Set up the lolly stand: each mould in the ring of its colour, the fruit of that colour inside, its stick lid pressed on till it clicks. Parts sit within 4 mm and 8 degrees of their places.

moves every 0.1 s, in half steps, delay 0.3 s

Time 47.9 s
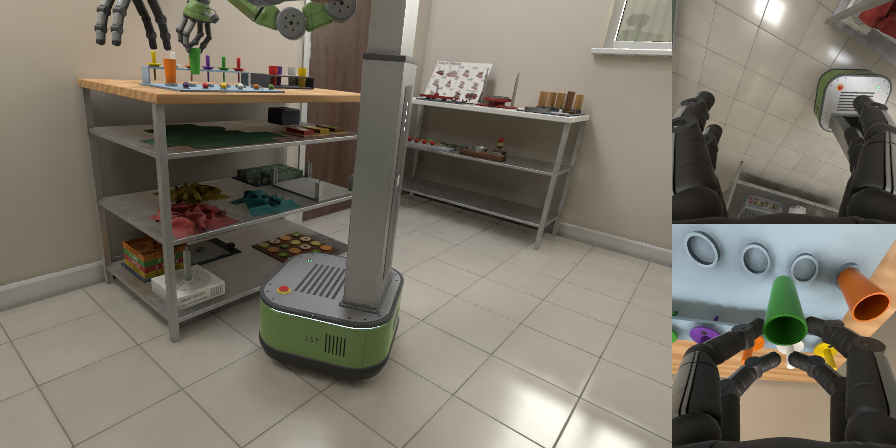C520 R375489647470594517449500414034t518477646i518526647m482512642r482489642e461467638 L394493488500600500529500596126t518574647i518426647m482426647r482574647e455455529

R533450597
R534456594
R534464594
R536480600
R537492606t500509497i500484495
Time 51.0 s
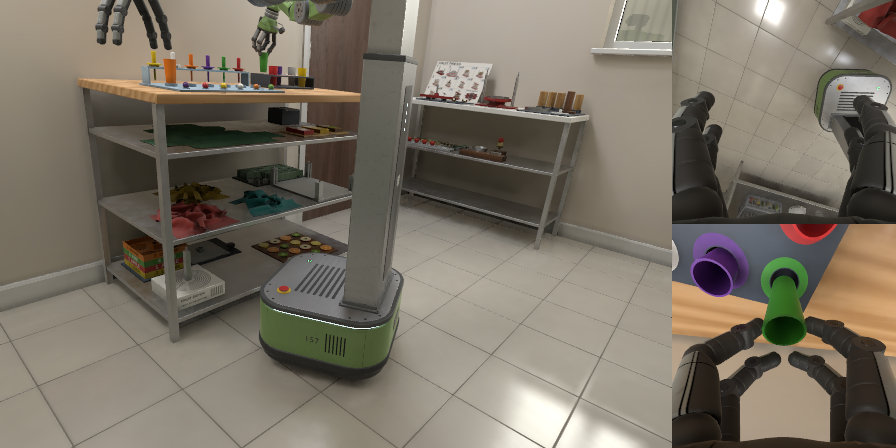C520 R413487768471594517449500414034t518476646i518526646m482512642r482489642e471450695 L395493489500600500529500596126t518574647i518426647m482426647r482574647e455455529

R506532498
R503544497
R503546497
R503542497
R502530499
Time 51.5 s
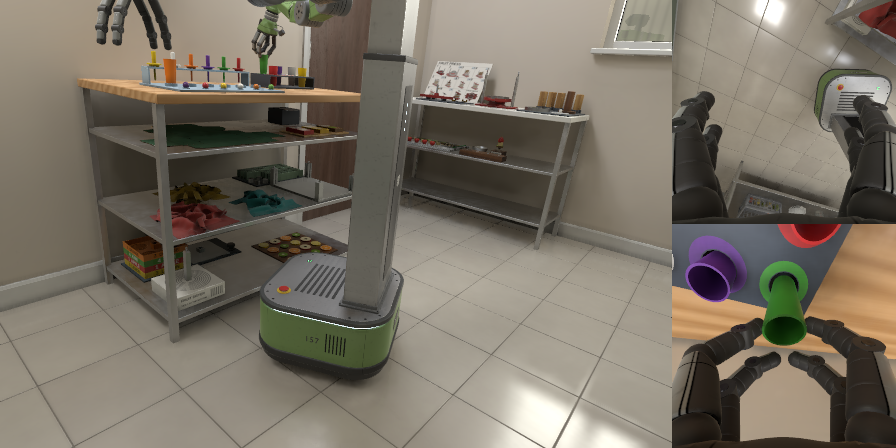C520 R414490768471594517449500414034t518476646i518526646m482512642r482489642e472452694 L395493489500600500529500596126t518574647i518426647m482426647r482574647e455455529

R502516499
hold
hold
hold
hold
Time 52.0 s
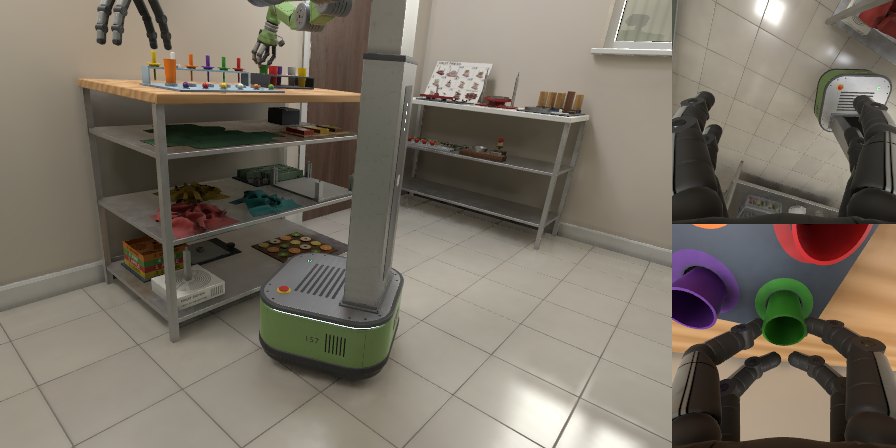C520 R414500768471594517449500414034t518476646i518526646m482512642r482489642e472456693 L395493489500600500529500596126t518574647i518426647m482426647r482574647e455455529

R501500497t500507498i500488497
Rt500503499i500496499
Rt500499500i500501500m500501500r500499500
R502498499t500499500m500502500r500498500
Rt500498500i500502500m500503500r500497500
R502494499t500498500i500502500m500503500r500497500
R501476497t500494500i500506500m500509502r500491502
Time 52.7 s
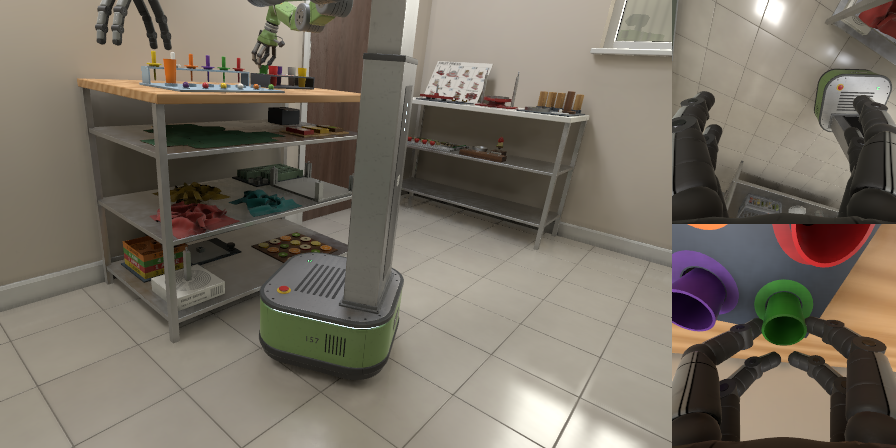C520 R414500768471594517449500414035t518475646i518526647m482512642r482489642e472456693 L395493489500600500529500596126t518574647i518426647m482426647r482574647e455455529

R500456496t500494500i500506500m500514503r500485503
R495450478i500504500m500515503r500485503
R486456458i500501500m500511502r500488502
R476470430m500507502
R465482408m500504501r500496501
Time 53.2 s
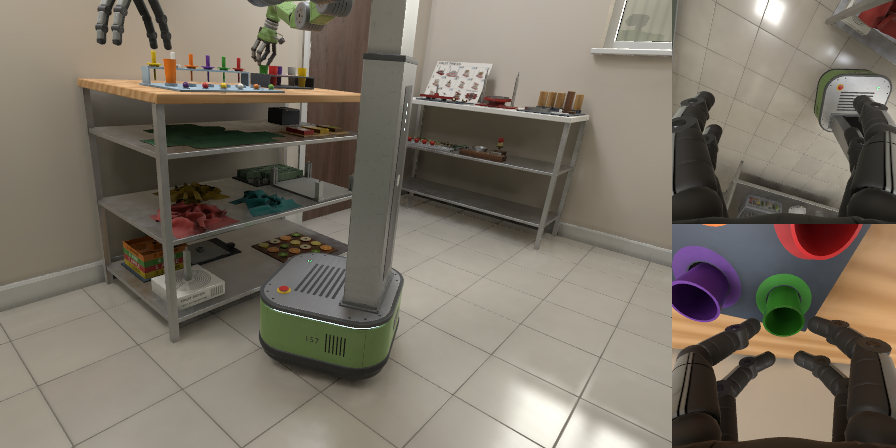C520 R413496768470594517449500414046t518469647i518532647m482520644r482480644e472455693 L395493489500600500529500596126t518574647i518426647m482426647r482574647e455455529

R461492395
R461496393
R461496393
R461496395
R461496395
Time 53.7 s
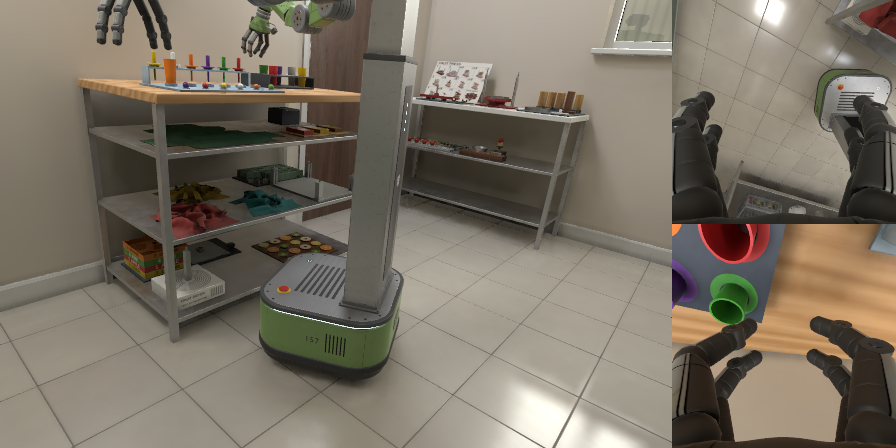C520 R406489748470594518449500414049t518467647i518533647m482532646r482468646e470459682 L395493489500600500529500596126t518574647i518426647m482426647r482574647e455455529

R461496395
R461498395
R461500395
R461500395
R460498397
